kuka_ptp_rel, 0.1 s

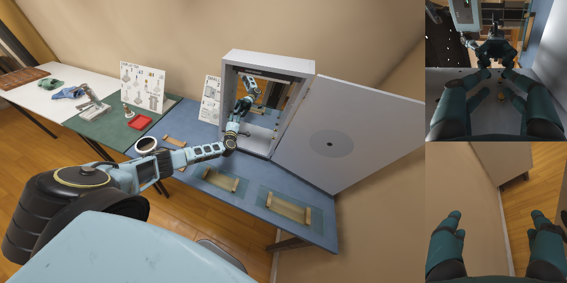R joints -9 5 -34 33 18 -87 -51, -76 -239 616, -89 -22 -40, -1 89 -46, 112, tips 19 -66 131, 19 66 131, -19 66 131, -19 -66 131. L joints 38 23 -58 65 123 50 -71, 708 233 976, 97 26 0, 0 0 -100, 22, tips 19 19 131, 19 -19 131, -19 -19 131, -19 20 131. Torso joints 783. Base. Camera 120 38 1479, 56 33 -76, 50 -87 0

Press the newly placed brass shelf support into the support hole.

L: PTP_REL {A1 -0.18, A2 0.72, A3 0.26, A4 0.55, A5 0.19, A6 -0.31, A7 -0.05}
L: GRIP(21.9)
